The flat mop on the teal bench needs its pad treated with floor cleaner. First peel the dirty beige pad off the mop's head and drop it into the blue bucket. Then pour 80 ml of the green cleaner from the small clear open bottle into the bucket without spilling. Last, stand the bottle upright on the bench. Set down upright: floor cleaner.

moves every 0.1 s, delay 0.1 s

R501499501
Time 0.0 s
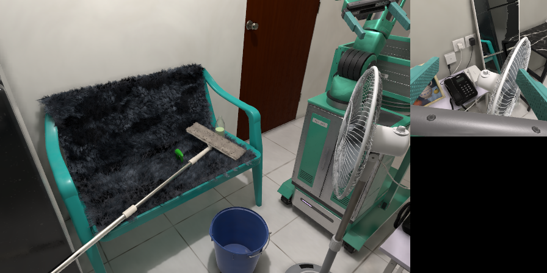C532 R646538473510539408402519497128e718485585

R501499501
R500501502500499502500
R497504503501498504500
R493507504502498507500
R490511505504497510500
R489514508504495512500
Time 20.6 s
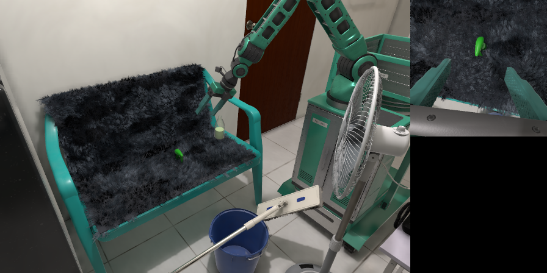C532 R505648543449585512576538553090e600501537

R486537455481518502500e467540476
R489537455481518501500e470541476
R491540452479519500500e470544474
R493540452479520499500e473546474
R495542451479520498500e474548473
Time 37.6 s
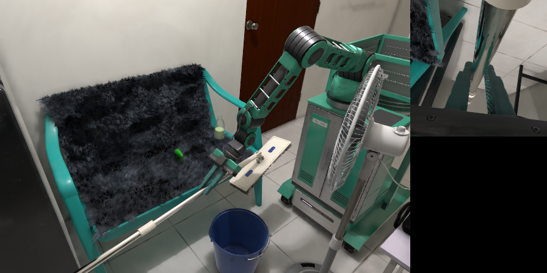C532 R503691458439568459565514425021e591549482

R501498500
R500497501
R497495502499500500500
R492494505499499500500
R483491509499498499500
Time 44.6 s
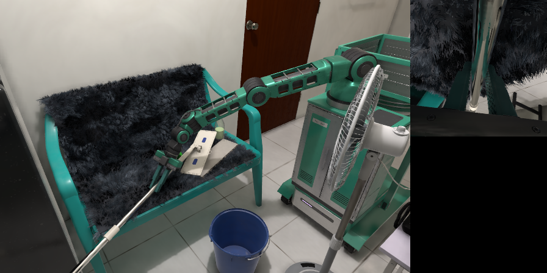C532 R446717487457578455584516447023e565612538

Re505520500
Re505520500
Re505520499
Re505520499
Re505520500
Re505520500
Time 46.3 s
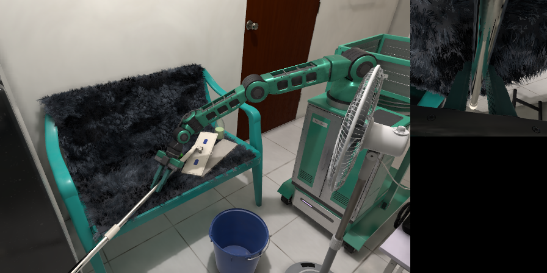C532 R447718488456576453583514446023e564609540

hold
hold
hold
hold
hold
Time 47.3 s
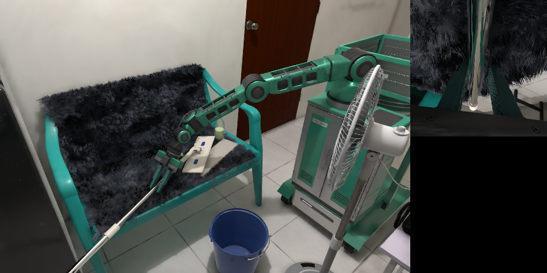C532 R447718488456576453583515446032e564608540

R510478508
R513473513501499500540
R517469519502499499540
R521473525504498497540
R526474534506497495540
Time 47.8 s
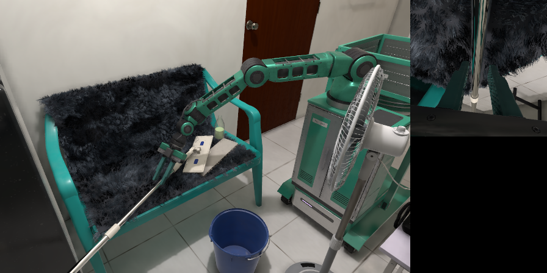C532 R452708493456577454583515447032e562588540

R530477540509495494540
R533478545510494493540
R534478546511494492540e504475498
R534481548510495492540e504480498
R534481548511495492521
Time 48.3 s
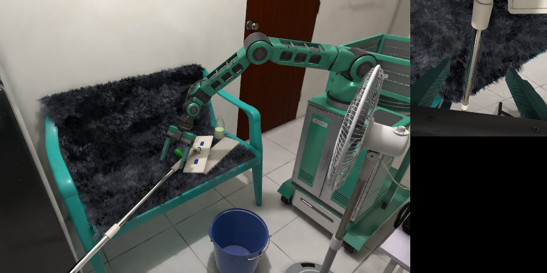C532 R467697513467587463588514455107e564563542

R532486551511495492500
R530488549510495492500
R529492553510495492500
R527494553509495493500
R527499555509495493500
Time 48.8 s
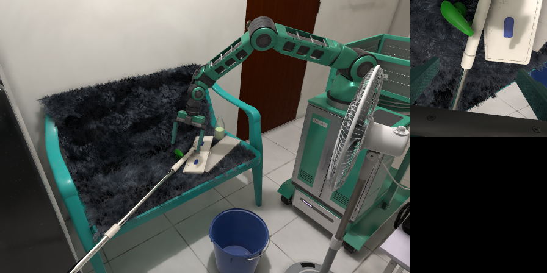C532 R482690538481595477593510465128e567550543

R525501555509495493500
R524503556509496494500
R524504558509496494500
R523505556508496494500
R521505551508496494500
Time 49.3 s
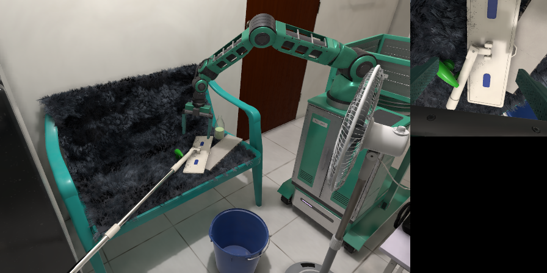C532 R495691567493599491596504474128e567549548

R517503540506497496500
R511501526504498497500
R506500515
hold
hold
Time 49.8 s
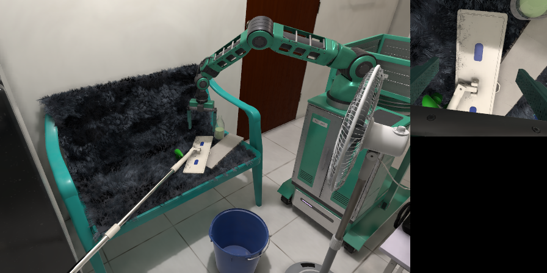C532 R502693585500600499598500478128e566552551

hold
hold
hold
hold
R501500499
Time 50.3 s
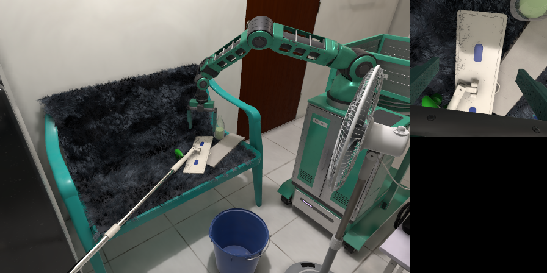C532 R502693585500600499598500478128e567552551

hold
R501499500
hold
R502499501501500500494
R508500500501502500500
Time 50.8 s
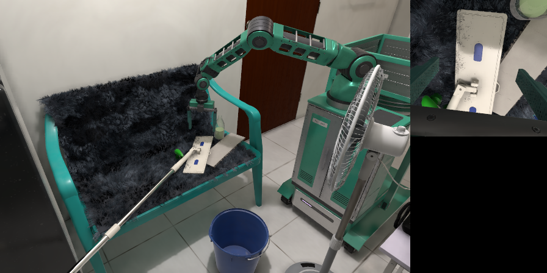C532 R502693585500600499598500478128e566552551

R517501499501505500500
R532503501502511499500
R545506499503515498500
R553506499504517498500
R555507499504517499500
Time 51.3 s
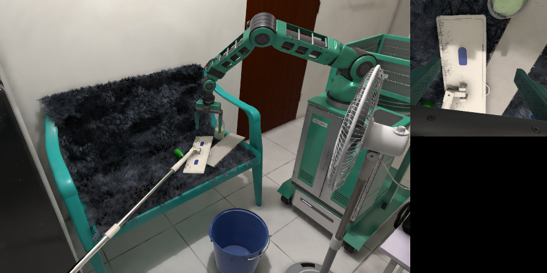C532 R514694584501600502594499465122e568547546

R550511500503516499500
R541516502502513498500
R526524504502508498500
R515528505
R508525505
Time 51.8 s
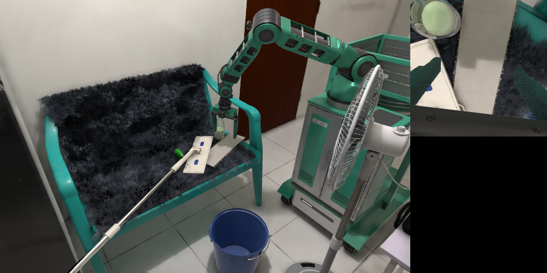C532 R536702585504600507582500443122e569545541

R504516504
R502507502
R501502501
hold
hold
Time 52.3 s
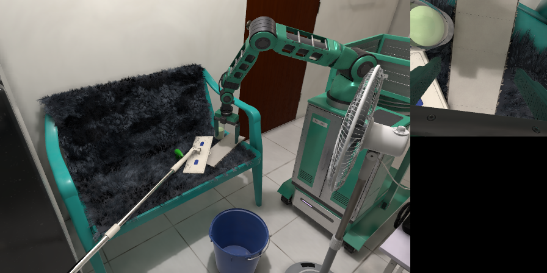C532 R538710586505600507582500443122e567551542

R501503500
R501507501
R502514502
R501519502
R502520502
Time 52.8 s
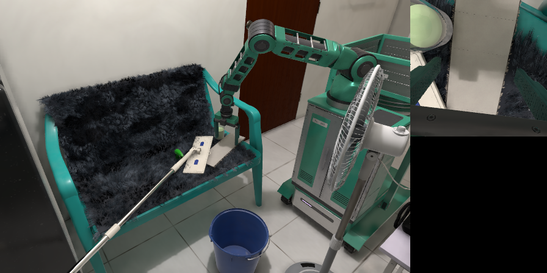C532 R538714586505600507582500443122e566553542

R501516501
R501511501
R500506500
R500502501
hold
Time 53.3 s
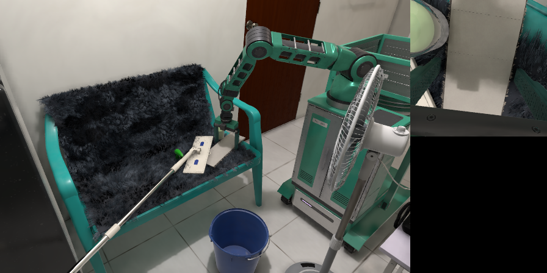C532 R538721587505600507582500443122e564560544

hold
R501499500500500500490
R501499500500500500490
R501499500500500500490
hold
R501499500500500500490
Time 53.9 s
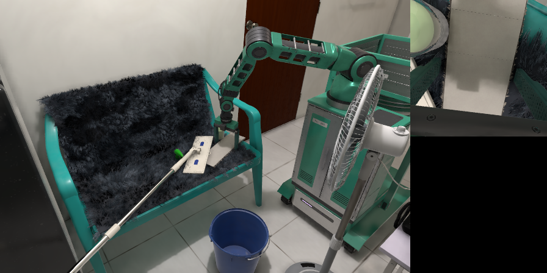C532 R538721587505600507582500443112e564561543

R501499501500500500490
R501499501500500500490
R501499501500500500490
R500499500500501500490
R500499500500501500490
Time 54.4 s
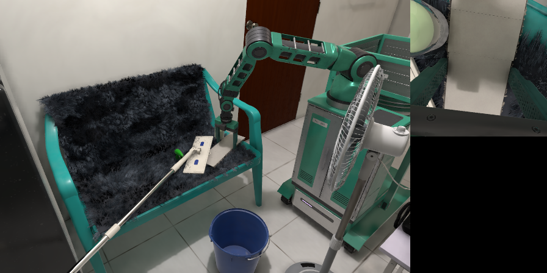C532 R538721587505600507582500443099e564561543

hold
hold
hold
R503498499499500501491
R505497497
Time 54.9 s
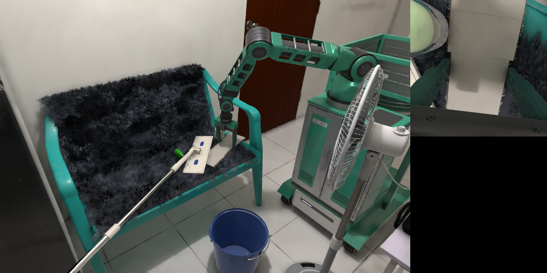C532 R538721587505600507582500443093e564561543

R509495494500500500500e500503488
R512492492e501500484
R513484492
R510477494
R507471495500500500508
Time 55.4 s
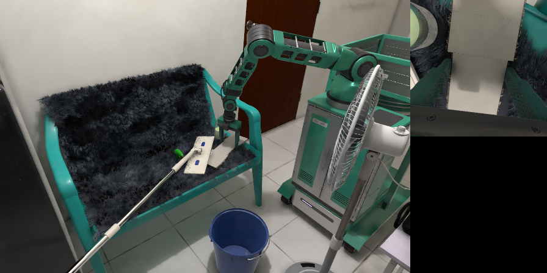C532 R542718584505600507582500442088e566557540

R506468496
R507463494
R508462491
R510459488
R511455484
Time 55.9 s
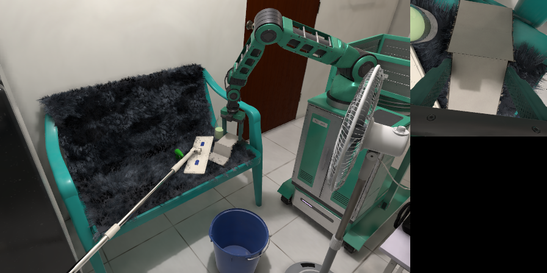C532 R546701580505600507582500442088e571541536

R512456482
R511460484
R508469488
R505480492
R503490496
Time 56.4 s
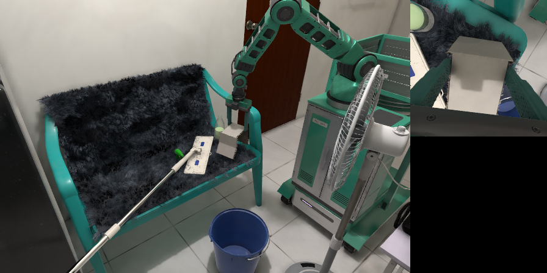C532 R551681572505600507582500442089e583522529

hold
hold
hold
hold
hold
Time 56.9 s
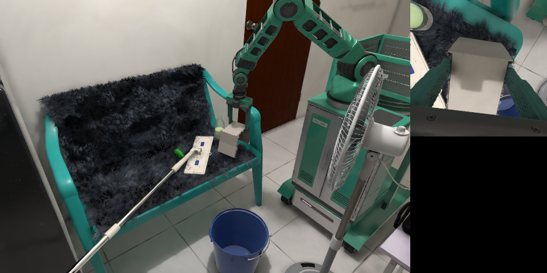C532 R552678571505600507582500442089e585520529

R501500501
hold
R501499501
hold
hold
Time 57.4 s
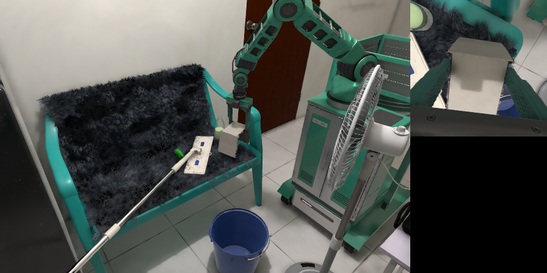C532 R552679571505600507582500442089e584520529

hold
hold
R500499501
hold
hold
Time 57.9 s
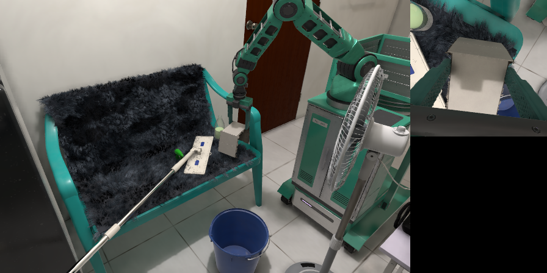C532 R551679571505600507582500442089e584520529

hold
hold
R502500493499500501500
R503500483498501502500
R503501467496501503500e501504483
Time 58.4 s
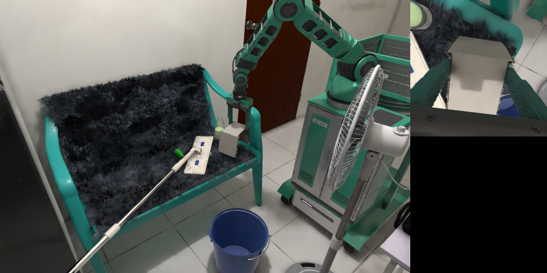C532 R552679569505600507582500442089e585520529

R504502455495502504500
R505503446494502505500
R506503443493503505500
R506503443493503505500
R506503443493503505500
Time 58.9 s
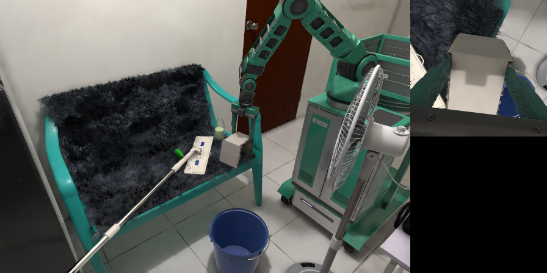C532 R554681544497600497579501439089e589517521

R505504444493502505500
R504507446493502505500
R504511446493503505500
R503514447493503505500
R501518450494502505500
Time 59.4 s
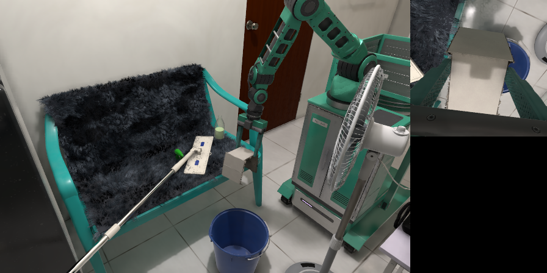C532 R556685516488598487576500435089e593517511

R500522453494502505500
R500527453494503505500e491537468
R498530456494503506500
R498533456494503506500
R497534460494503506500
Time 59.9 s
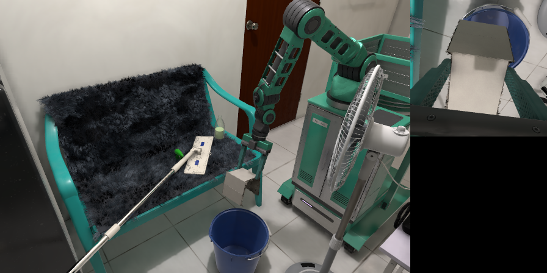C532 R555699491479595478573500431089e591529498

R497537463494503505500
R498537469495502505500
R499540476496501504500
R499541484497501503500
R499542492
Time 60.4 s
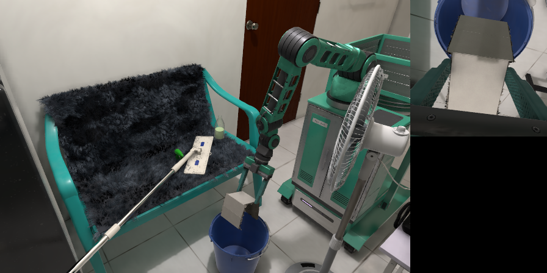C532 R554719475471591471570500428089e587550487

R500544497
R501544500
R501544501e496554493
R500544501e498554495
R500544500
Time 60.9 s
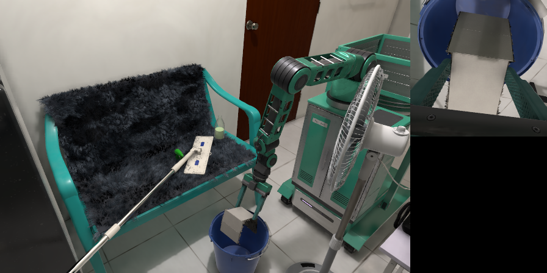C532 R554743473470591470570500428089e583573484

R501544501
R501544501
R500543501
R501540500
R501529500
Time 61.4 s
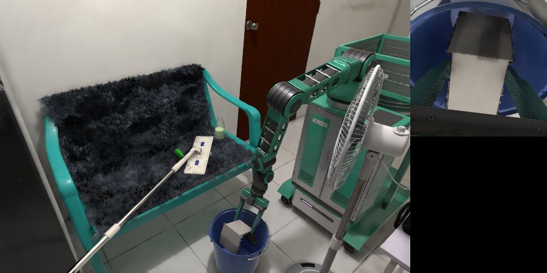C532 R553766473470591470570500428089e582597484

R501519500500500500539
R500507500
R500502501
R500498501500500501500
hold
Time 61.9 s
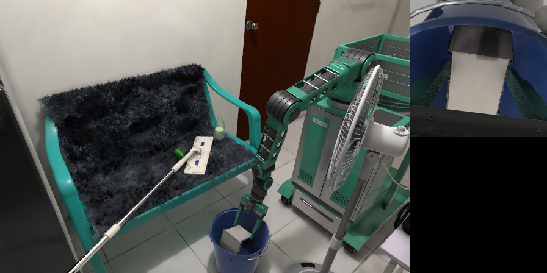C532 R553773473470591470569500428109e583606486

hold
hold
R500499500
hold
hold
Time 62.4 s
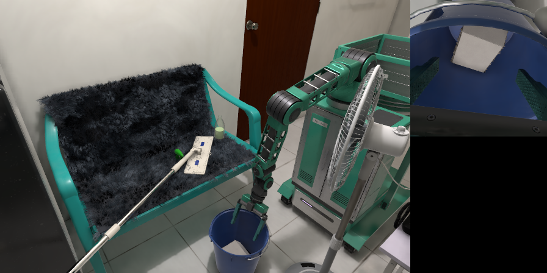C532 R554773473469591470569500428128e583606485

hold
hold
hold
hold
hold
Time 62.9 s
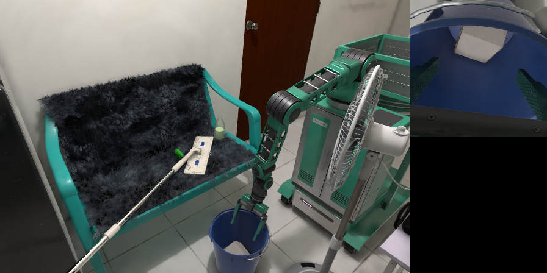C532 R554773473469591470569500428128e583606485

hold
hold
hold
hold
hold
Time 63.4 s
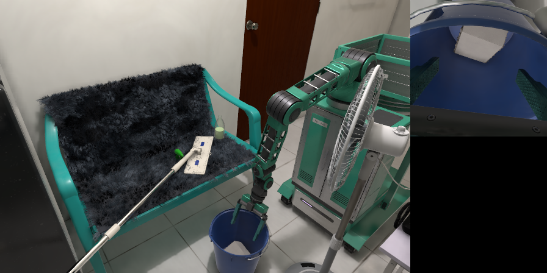C532 R554773473469591470569500428128e583606485

hold
hold
hold
hold
hold
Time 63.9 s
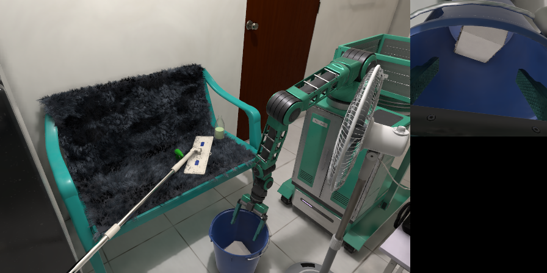C532 R554773473469591470569500428128e583606485

hold
hold
hold
hold
hold
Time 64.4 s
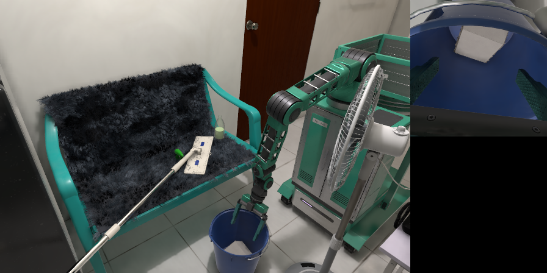C532 R554773473469591470569500428128e583606485

hold
hold
hold
hold
hold
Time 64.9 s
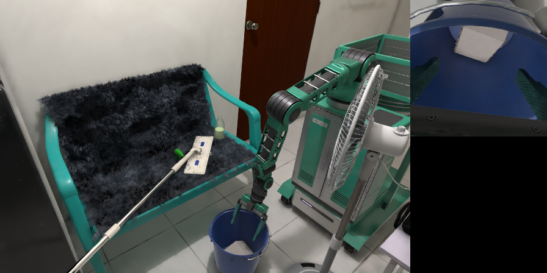C532 R554773473469591470569500428128e583606485

hold
hold
hold
hold
hold
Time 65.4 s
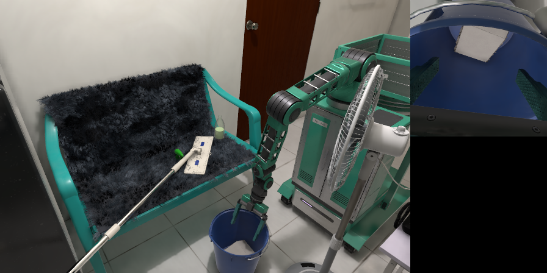C532 R554773473469591470569500428128e583606485

hold
R501491501
R502481503501500499500
R504466505502499498500
R506454508502499498500
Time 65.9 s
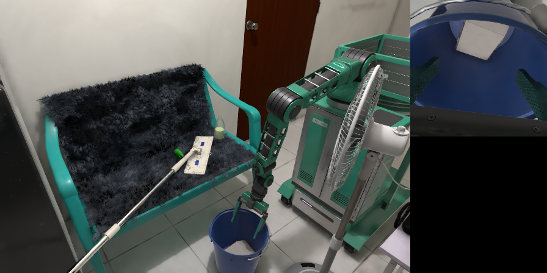C532 R554769474470591471569500428128e583602485

R507446509502499498500
R507445509502498497500
R506445511503498497500
R503444514503498497500e504453501
R501447516503497497500
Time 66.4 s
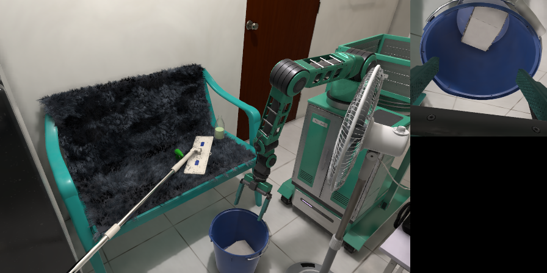C532 R557741479474593474571500430128e582576484

R497448521503496497500
R495450524504495496500
R492453526504495496500
R488454530505494496500
R486459533505494496500
